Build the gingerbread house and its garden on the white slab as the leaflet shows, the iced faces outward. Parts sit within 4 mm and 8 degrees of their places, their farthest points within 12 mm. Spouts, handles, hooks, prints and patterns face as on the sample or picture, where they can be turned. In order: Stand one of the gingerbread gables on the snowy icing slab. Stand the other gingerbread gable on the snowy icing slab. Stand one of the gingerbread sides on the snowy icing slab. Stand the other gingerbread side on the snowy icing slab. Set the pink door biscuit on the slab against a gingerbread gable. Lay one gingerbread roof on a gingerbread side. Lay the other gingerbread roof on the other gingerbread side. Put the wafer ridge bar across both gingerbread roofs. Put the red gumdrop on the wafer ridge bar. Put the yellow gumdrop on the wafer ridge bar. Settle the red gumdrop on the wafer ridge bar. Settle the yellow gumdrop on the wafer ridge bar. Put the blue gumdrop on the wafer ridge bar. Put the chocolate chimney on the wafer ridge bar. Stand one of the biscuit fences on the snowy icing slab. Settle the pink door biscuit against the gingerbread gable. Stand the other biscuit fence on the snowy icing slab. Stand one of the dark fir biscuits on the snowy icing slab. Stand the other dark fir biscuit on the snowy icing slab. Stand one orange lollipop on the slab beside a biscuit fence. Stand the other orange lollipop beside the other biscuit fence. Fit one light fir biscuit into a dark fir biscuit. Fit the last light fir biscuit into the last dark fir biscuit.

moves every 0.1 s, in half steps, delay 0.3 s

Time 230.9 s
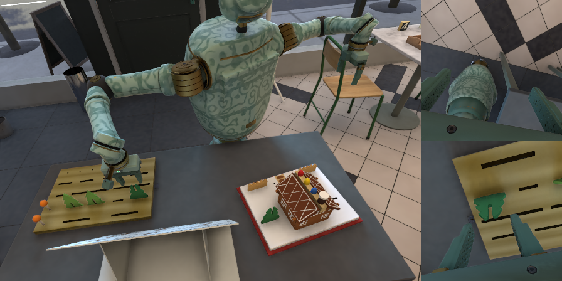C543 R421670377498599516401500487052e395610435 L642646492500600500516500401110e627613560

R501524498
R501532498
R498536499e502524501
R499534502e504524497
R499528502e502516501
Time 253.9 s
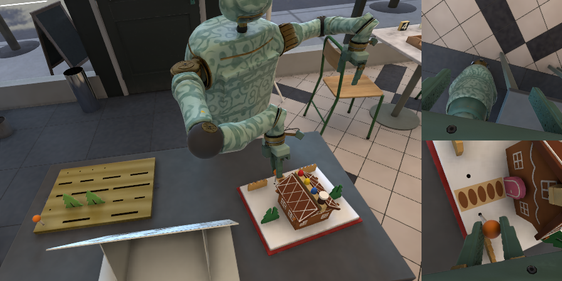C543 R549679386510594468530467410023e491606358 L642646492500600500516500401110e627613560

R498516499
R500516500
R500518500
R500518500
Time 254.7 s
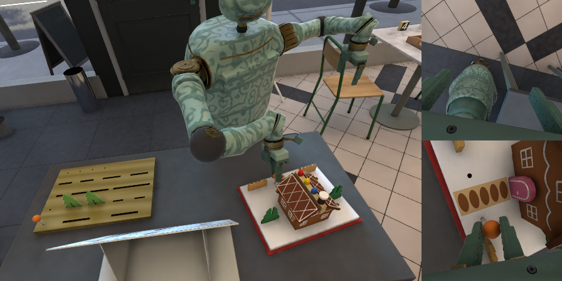C543 R549685386510594467530465411023e492610358 L642646492500600500516500401110e627613560

R497510501502500501511
hold
hold
hold
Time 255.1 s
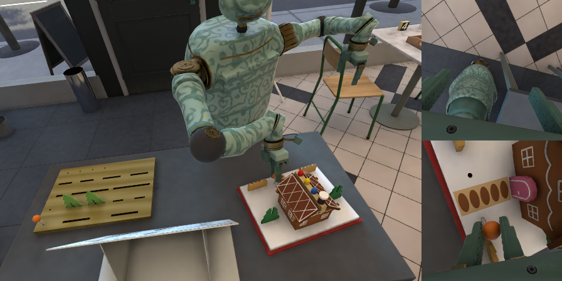C543 R548685386510594467530465411023e491611358 L642646492500600500516500401110e627613560

hold
hold
R499480506
R496460512
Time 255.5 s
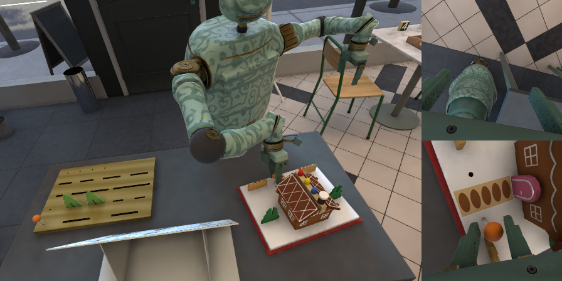C543 R548686386510594467530466411034e491611358 L642646492500600500516500401110e627613560

R493440510
R486434502502502501500
R458448476504508500500
R429468450507514499500
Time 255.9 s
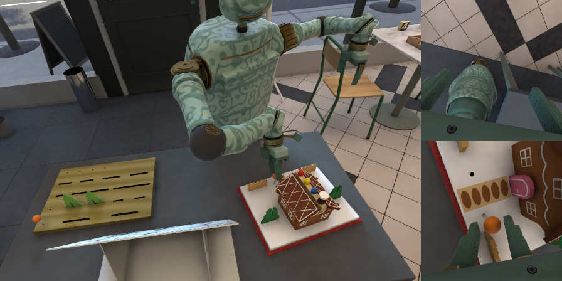C543 R548682387510594467530466411034e492608358 L642646492500600500516500401110e627613560

R414480440510516498500
R410486438510516498500
R412486439508516497500
R411486441507516499500
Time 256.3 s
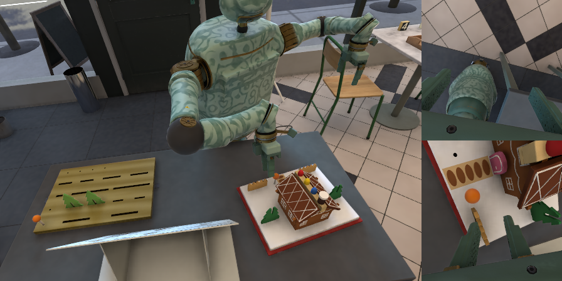C543 R537671380508595471523469408034e479600356 L642647492500600500516500401110e627613560

R408486442509516500500
R406486443509518500500
R407484445509518500500
R407484448509518500500
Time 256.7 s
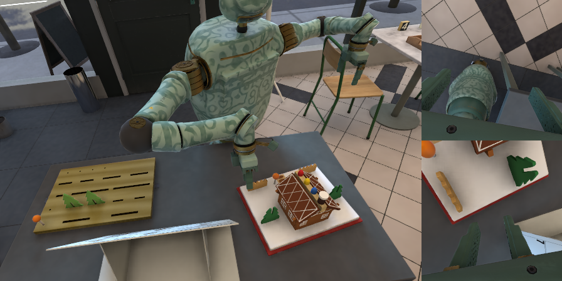C543 R518668368507597476512476404034e449601360 L642646492500600500516500401110e627613560

R405486449509518500500
R403486453508518502500
R401488456508518502500
R400490458508518502500
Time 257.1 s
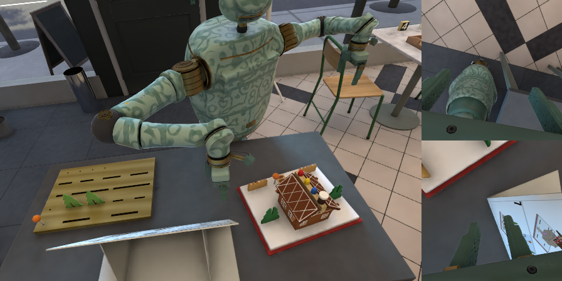C543 R501665357506598482501482402034e426603372 L642646492500600500516500401110e627613560

R398492461509518505500
R397492465509518505504
R396494471506518505500e471512544
R394496475504518505500e472514542
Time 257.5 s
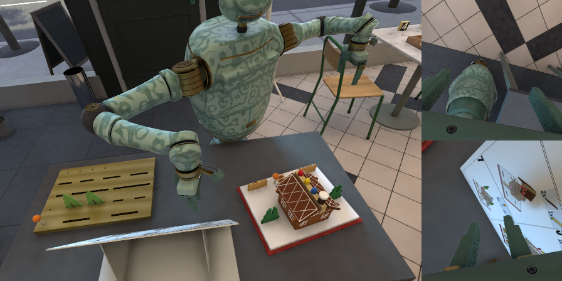C543 R477662346503599489486489402034e412606385 L642646492500600500516500401110e627613560

R393496477504520506500e475512539
R393496481501520507500e478510538
R392498487499518506500e482510540
R390498491498518508500e482510540
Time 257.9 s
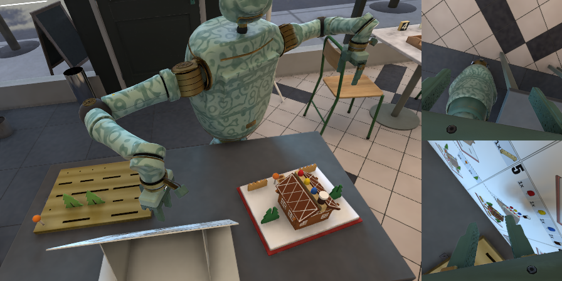C543 R454661340499600494473494404038e406608395 L642646492500600500516500401110e627614560

R390498495495518509500e484510539
R391500498494520508500e486510540
R389502502494520508500e487512538
R390504504494518508500e489518535
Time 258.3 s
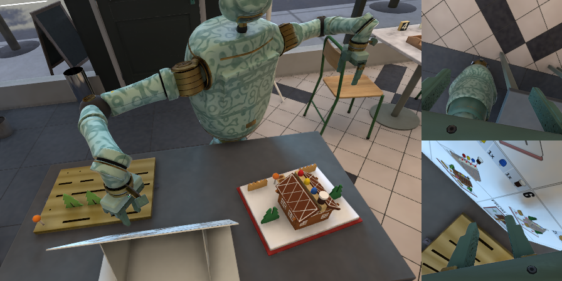C543 R431661337494600494460492409038e401610404 L642646492500600500516500401110e627613560

R393506508494516508500
R393510512492518507500
R393510515492518507500e496520534
R394510518492516507500e498524530
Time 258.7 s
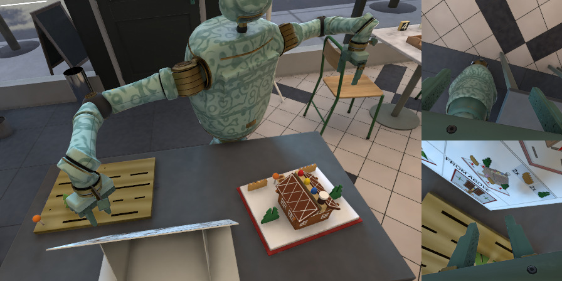C543 R407661338488599491449486415038e399613412 L642646492500600500516500401110e627613560

R393512520490516506500e499524529
R392512521490518506500e500520522
R394512522490518506500e502522514
R395512525491516504500
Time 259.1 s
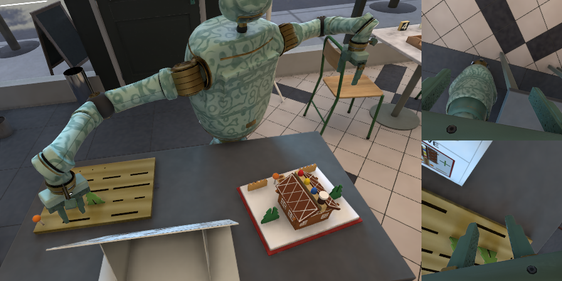C543 R384664341482598487439479423038e398617419 L642646492500600500516500401110e627613560

R397512526491516504500
R400514525490516506500
R408524522490514506500
R420534520493512505500
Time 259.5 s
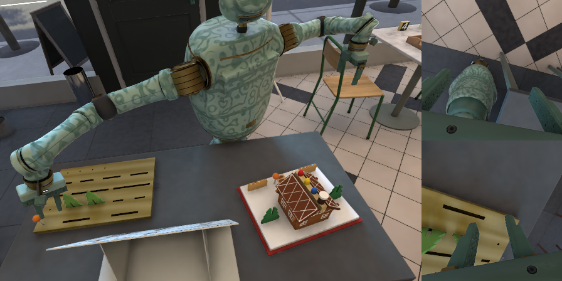C543 R361667347478596483431473433038e398622423 L642646492500600500516500401110e627613560

R452538511495508504500e506518488
R479536501e507520490
R495522497
hold
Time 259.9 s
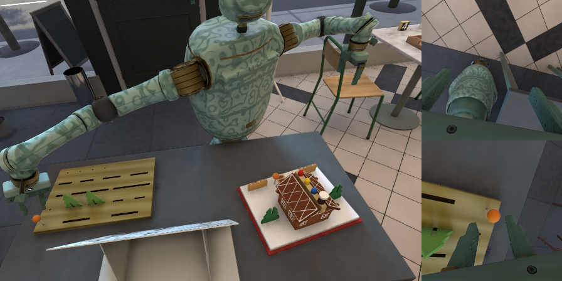C543 R344672351474595481426468441038e398623422 L642646492500600500516500401110e627613560

hold
hold
R499508497
R496518495
R493526492
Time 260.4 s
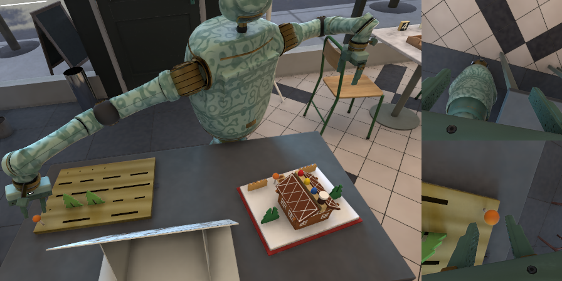C543 R341677352473594480425466443038e399626421 L642646492500600500516500401110e627613560

R490530493
R492528494
R493522496499500502500
R496510498
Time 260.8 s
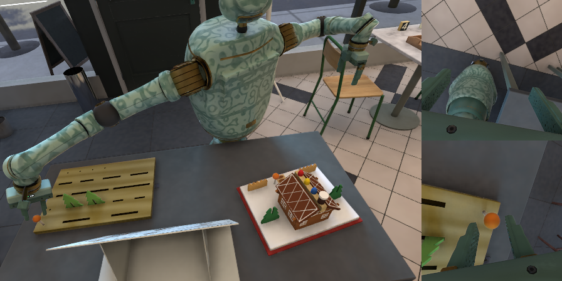C543 R340680351473594480425466443038e400627419 L642646492500600500516500401110e627613560

R498502499
hold
R500500500
R500500500500500500482
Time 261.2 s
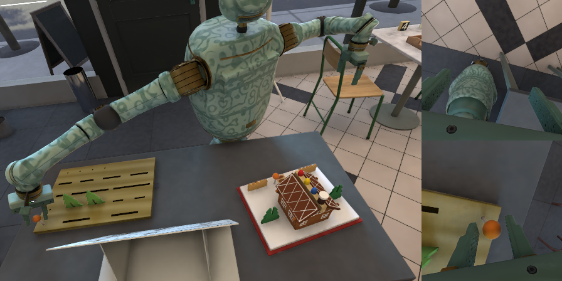C543 R339685350472594480426466443038e401628416 L642646492500600500516500401110e627613560

hold
hold
hold
hold
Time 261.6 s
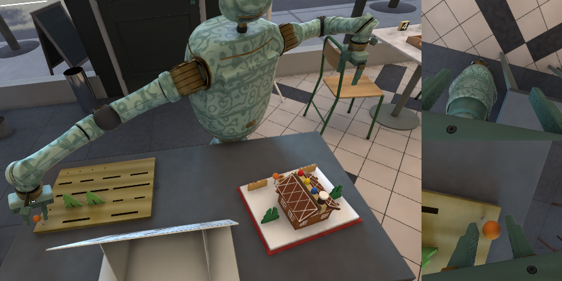C543 R339685350472594480426465443032e401628416 L642646492500600500516500401110e627613560

hold
R500484500
R502466501
R506450501
R517446497501496498500
R555458490503488499500
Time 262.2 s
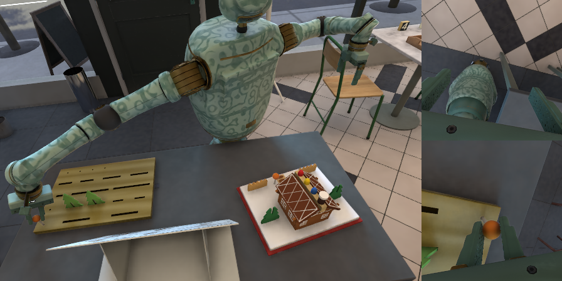C543 R339684349472594480426465443023e401627416 L642646492500600500516500401110e627613560

R589474485505484498500
R608484483507480499500e497508532
R612486483507478499500e497504519
R615486482506478496500e496494512
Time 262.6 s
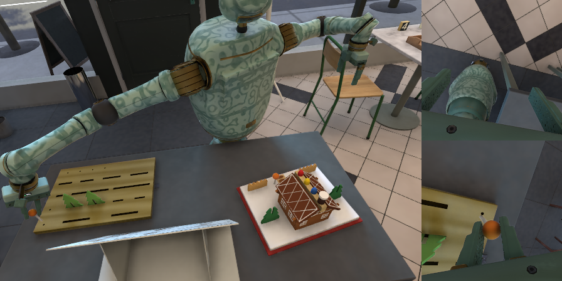C543 R344674348473594479428466440023e399625420 L642646492500600500516500401110e627613560

R612488483506480496500e497490505
R613488486506478496500e498492499
R615488487505478496500e497488492
R615488487505478496500e497484487
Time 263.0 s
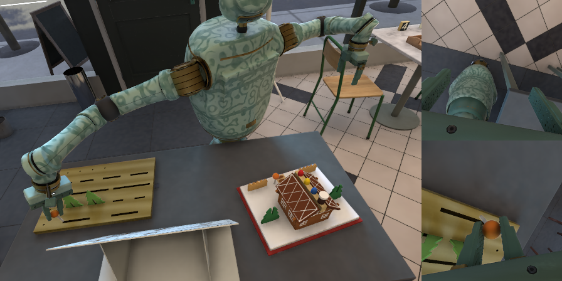C543 R368670345476595480438470428023e398625426 L642646492500600500516500401110e627613560

R616488488505478496500e499486479
R616488492505478496500
R615488494503478495500
R616488497503476495500e503486468
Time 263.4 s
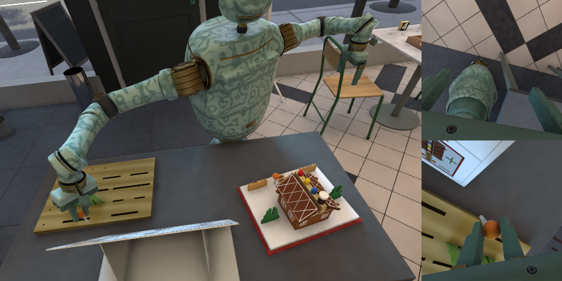C543 R392668342481596480449473418023e398622425 L642646492500600500516500401110e627613560

R615490498503476495500e506490462
R616490501502478496500e506484458
R616490506500478496500e510482454
R617490508501476494500e511482452
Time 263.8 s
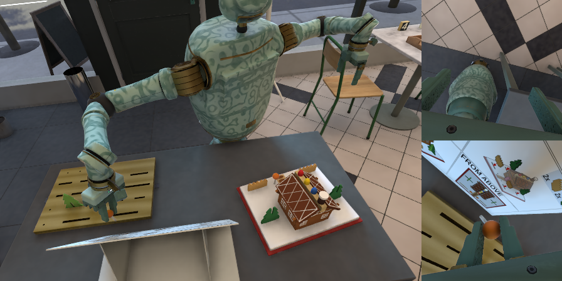C543 R417665341487597480463476410023e398618419 L642646492500600500516500401110e627613560

R616490510501476494500e517482446
R616492515502476496500e519482440
R614492518500478496500e525482439
R614494523500478496500e531480435
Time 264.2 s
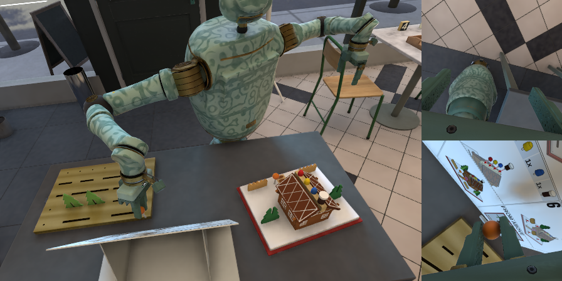C543 R442663342492597479478477405023e400615410 L642646492500600500516500401110e627614560

R614494527500476496500e538478430
R612494531499476497500
R611496532497476496500
R612496535498478495500
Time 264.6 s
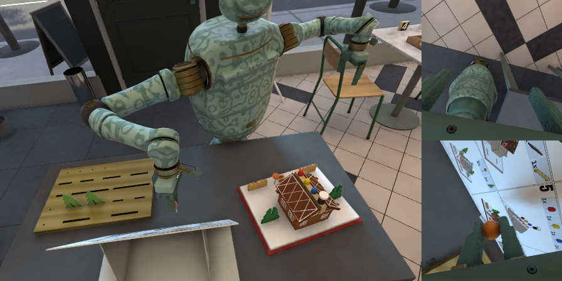C543 R466662346498598478494478403023e405610396 L642646492500600500516500401110e627613560

R609496538498478495500
R609496542497476496500
R608496544497476496500e588468433
R609498547497478496500
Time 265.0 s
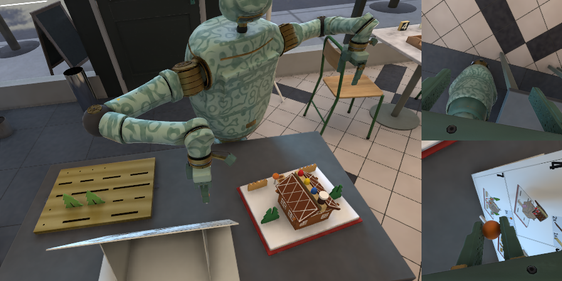C543 R490661353504597477511477403023e417605380 L642646492500600500516500401110e627613560

R606498548497478496500
R604500551497478496500
R604498551496478495500
R603498553495478497500
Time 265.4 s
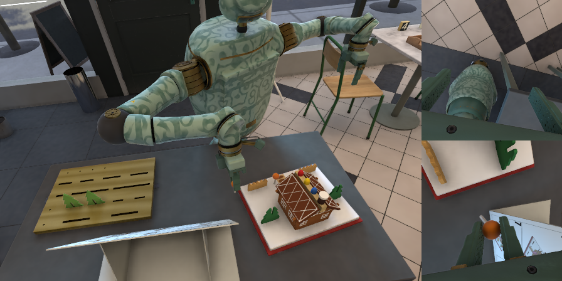C543 R513661363509597476526475407023e437598365 L642646492500600500516500401110e627613560

R604500556496478498500
R601500556494478499500
R600502556494480499500
R593516552494480499500
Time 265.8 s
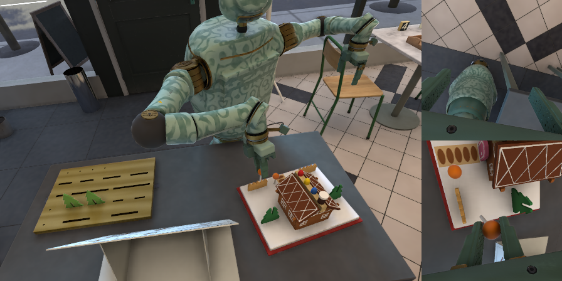C543 R532661373514596476539472412023e462595357 L642646492500600500516500401110e627613560

R582534546494482499500
R560556533496488498500
R539570520499492497500
R519564507
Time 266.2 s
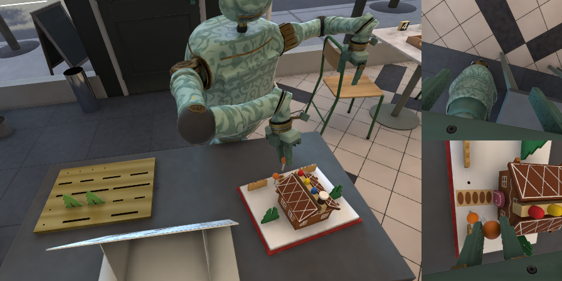C543 R556663386518595474554468422023e489594358 L642646492500600500516500401110e627613560

R506550501498498499500
R501528498
hold
hold
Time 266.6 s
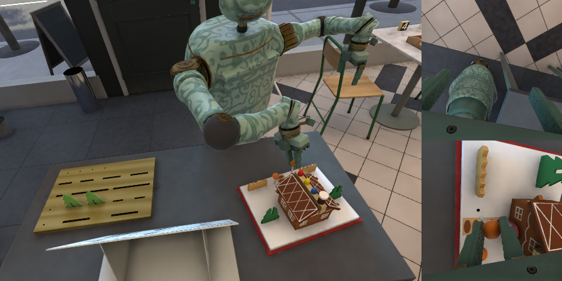C543 R565676391520594474559467426023e501603361 L642647492500600500516500401110e627613560

hold
R500506500
R500514500
R500518500
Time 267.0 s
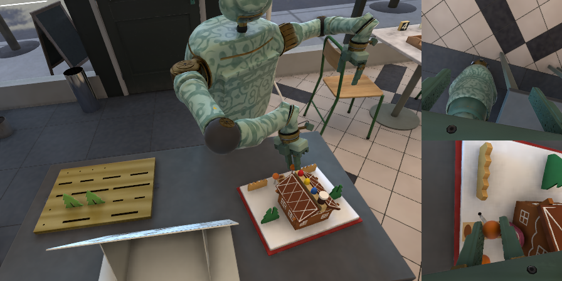C543 R565679391520594473559467426023e501606361 L642646492500600500516500401110e627613560

R498516499
R498514499499500497500
R498516499
R500518500500500500500
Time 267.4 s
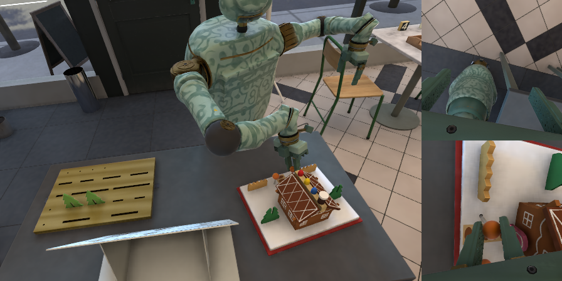C543 R565682391520594473559467426023e501608361 L642646492500600500516500401110e627613560

R500518500
hold
R498512499
R498512499
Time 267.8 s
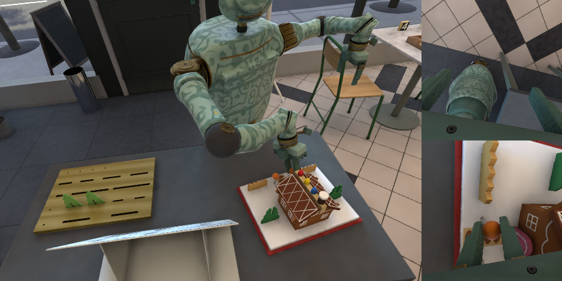C543 R565685391521594473558466426023e501610361 L642646492500600500516500401110e627613560

hold
R498510499502500501511
hold
hold
hold
